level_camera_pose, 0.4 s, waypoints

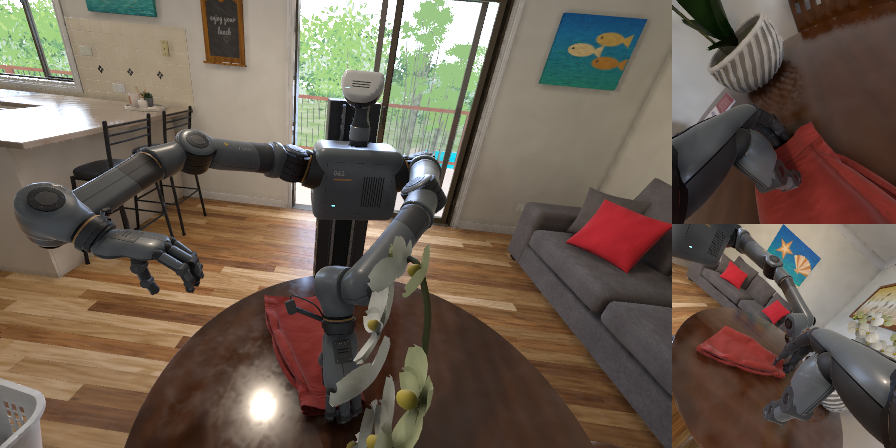R -275 381 462, 35 94 1, 94 -35 4, 72, tips 16 3 123, 28 91 124, 6 91 124, -17 91 121. L 37 567 376, -2 99 10, -24 -10 97, 49, tips 17 -14 124, 27 -80 125, 6 -80 125, -15 -79 121. Camera 1327, 4 45 89, 100 -9 0
R431595365535594501594465504072t500500500i500500500m500500500r500500500 L509642344498599510476490597049t500500500i500500500m500500500r500500500

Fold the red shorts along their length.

R431595365535594501594465504071i500499500 L509642345498600509476490597020t502475495i499516498m500510498r500509500
